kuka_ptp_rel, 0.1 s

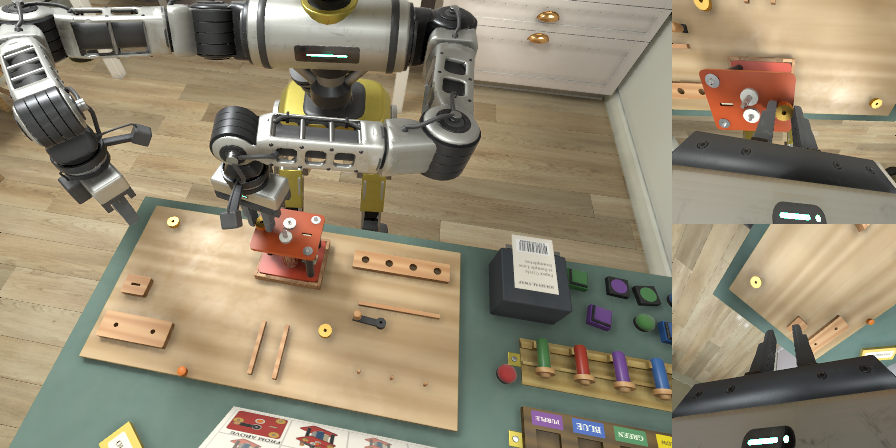R joints 117 67 -104 108 -77 98 -100, 402 -322 184, 0 0 -100, 64 77 0, 24. L joints 95 -3 -83 82 94 -98 -112, 386 -98 151, 0 0 -100, -31 -95 0, 22. Torso joints 341. Base. Camera 758 60 742, -53 -4 -84, -7 100 0

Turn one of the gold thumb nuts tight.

L: PTP_REL {A1 0.29, A2 0.03, A3 -0.32, A4 -0.01, A5 0.34, A6 0.29, A7 -11.44}
L: GRIP(11.1)
